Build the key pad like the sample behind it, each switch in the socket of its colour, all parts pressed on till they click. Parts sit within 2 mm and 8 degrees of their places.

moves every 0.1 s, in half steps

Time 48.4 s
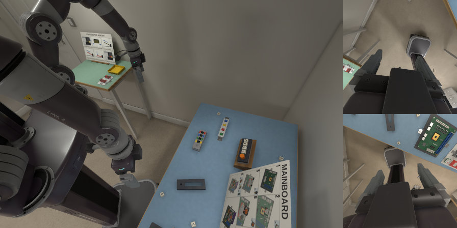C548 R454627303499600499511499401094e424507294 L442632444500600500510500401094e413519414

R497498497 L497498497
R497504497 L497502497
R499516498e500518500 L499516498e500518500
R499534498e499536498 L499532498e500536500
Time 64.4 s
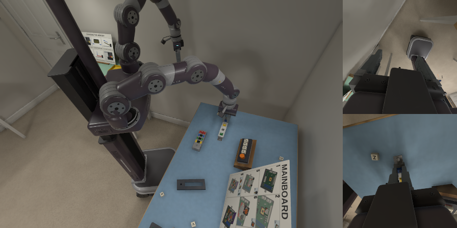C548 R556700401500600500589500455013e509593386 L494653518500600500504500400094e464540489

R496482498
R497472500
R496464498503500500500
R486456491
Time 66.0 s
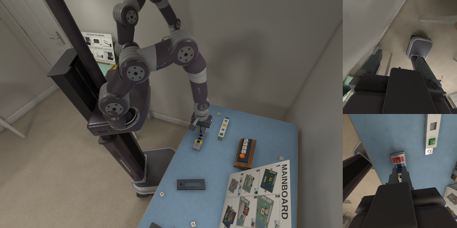C548 R516691378500600500590500456013e501565375 L494653517500600500504500400094e464540489

R496506495
hold
hold
R499506498
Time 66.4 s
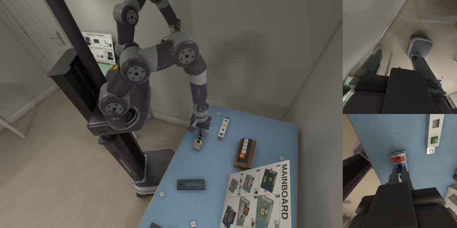C548 R516692378500600500590500456013e501566375 L494653518500600500504500400094e464540489

R500512500500502500500
R499516498
R499514498
R499514498
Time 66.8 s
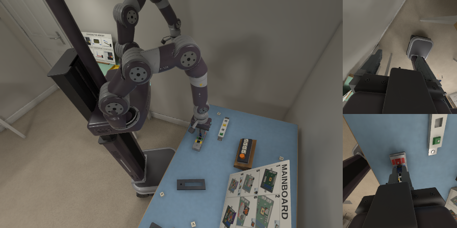C548 R516695378500600500590500455013e502568375 L494653518500600500504500400094e464540489

R499512498
R499512498
R499510498
R499512498
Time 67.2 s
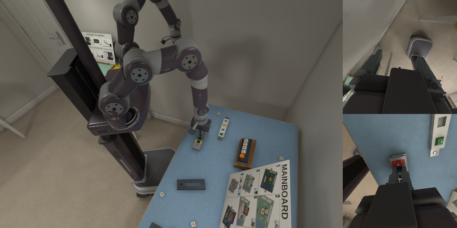C548 R516697378500600500589500455013e503571375 L494653518500600500504500400094e464540489

R499512498
R499516498
R499520498
hold
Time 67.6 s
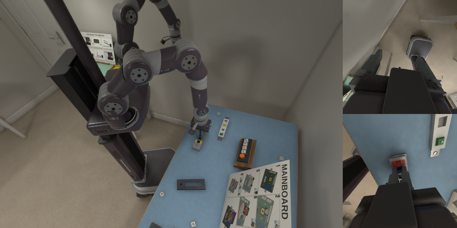C548 R516698378500600500590500455013e504572375 L494653518501600500504500400094e464540489

R499518498500500500500
R499510498
R499502498
hold
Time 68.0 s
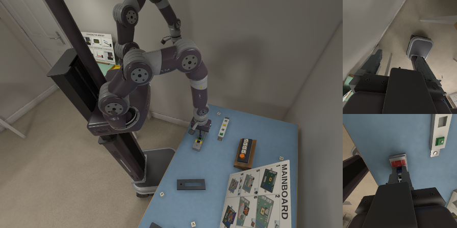C548 R516698378500600500590500455013e503572376 L494654518500600500504500400094e464540489

hold
hold
R499500498500500500513
hold
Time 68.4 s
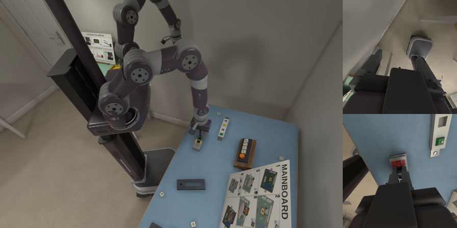C548 R516698378500600500590500455013e503572376 L494653518500600500504500400094e464540489

hold
hold
hold
hold
hold
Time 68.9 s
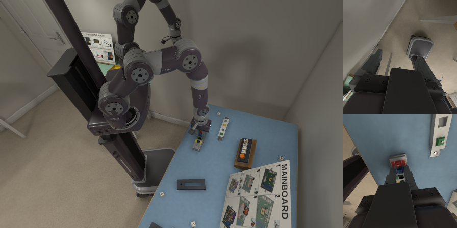C548 R516698378500600500590500456026e503572376 L494653518500600500504500400094e464540489

R497490497
R497482497
R497474497
R502468499
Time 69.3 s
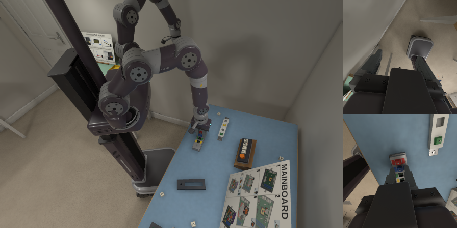C548 R516695378500600500590500456026e502569375 L494653518500600500504500400094e464540489

R518462500
R543462500
R572472501
R595486499
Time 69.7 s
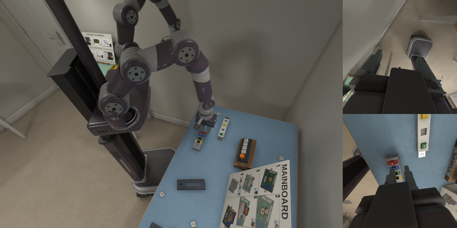C548 R525688378500600500590500456026e502565374 L494653518500600500504500400094e464540489

R601502500
R591514500502500499500
R561530500
R531542499
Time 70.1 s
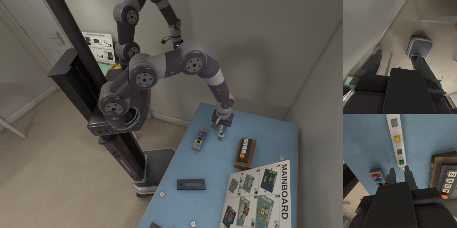C548 R543691378499600500590501456026e507574372 L494653517500600500504500400094e464540489

R510542499
R502534499
R499526498
R499518498
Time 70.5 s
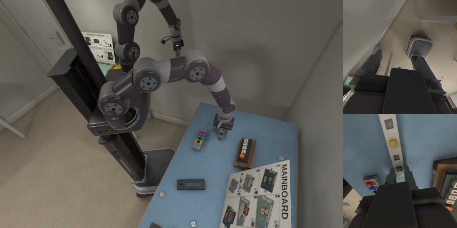C548 R545699378500600500590500456026e509581373 L494653518500600500504500400094e464540489

hold
hold
hold
hold
R494498500
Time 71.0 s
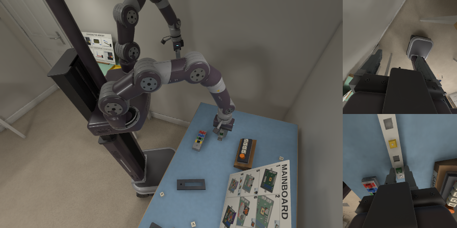C548 R545700378500600500590500456026e509582373 L494653518500600500504500400094e464540489

hold
R496500501
hold
hold
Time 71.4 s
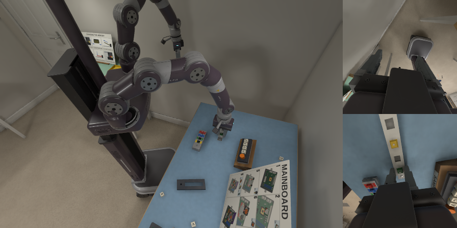C548 R544700379500600500590500456026e509582373 L494653518500600500504500400094e464540489

hold
R499498498500500500474
hold
hold
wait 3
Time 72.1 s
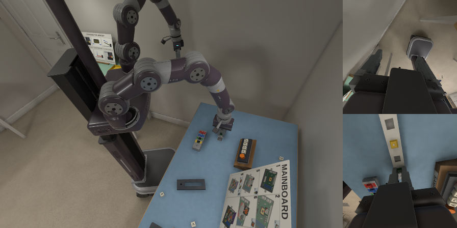C548 R544700379500600500590500456013e509582373 L494653518500600500504500400094e464540489

R497490497
R497482497
R499474498
R496466498
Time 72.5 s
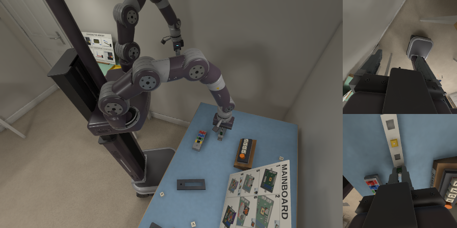C548 R544696379500600500590500456013e509579373 L494653518500600500504500400094e464540489

R486458496
R473452494
R445460489
R419476483
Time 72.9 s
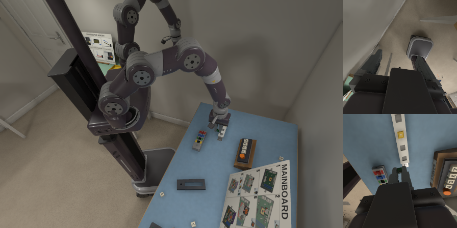C548 R536688377501600500590499456013e505569372 L494653518500600500504500400094e464540489

R405488479
R408496480
R416504483
R430510484
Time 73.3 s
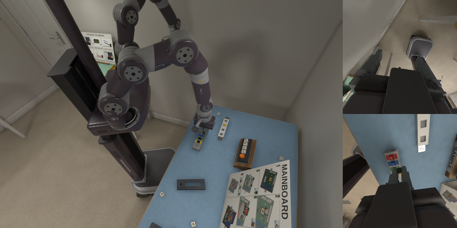C548 R518688374501600500590500456013e500563371 L494653517500600500504500400094e464540489

R454518490
R475524493498500501500
R489518496
hold
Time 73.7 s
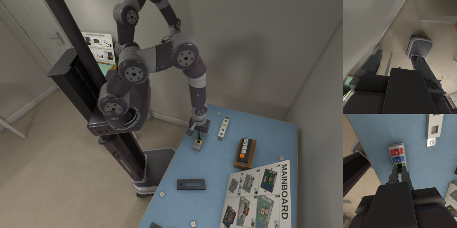C548 R513692373500600500590500456013e501565371 L494653517500600500504500400094e464540489

hold
hold
R497506500
R497512500
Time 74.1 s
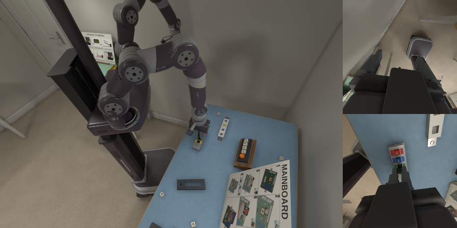C548 R513693373500600500590500456013e501566371 L494653517500600500504500400094e464540489

R499516498
R499516498
R499514498
R499512498
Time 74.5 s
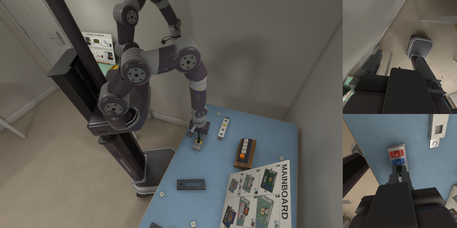C548 R513696373500600500590500456013e502569372 L494653518500600500504500400094e464540489

R499510498
R499510498
R499512498
R499512498
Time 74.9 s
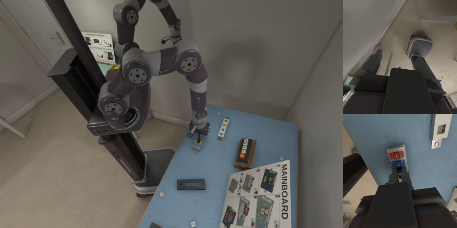C548 R513698373500600500590500456013e503571372 L494653518500600500504500400094e464540489

R499514498
R499518498
R499520498
R499518498
